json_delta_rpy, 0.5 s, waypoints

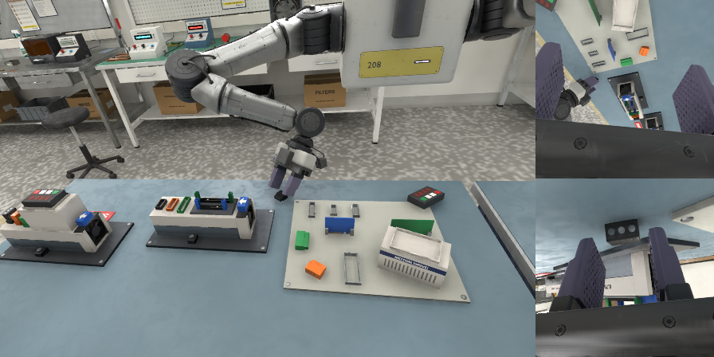R 383 -305 24, 51 -39 -77, 61 79 0, 40. L 598 60 372, 3 -8 -100, 90 -43 6, 94. Base. Camera 959 -200 476, -79 -19 -58, -16 98 -11

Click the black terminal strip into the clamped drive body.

{"right": {"position": {"x": 2.4, "y": -0.9, "z": -7.8}, "grip": 0.13}, "left": {"position": {"x": 0.1, "y": 0.2, "z": 0.1}}}
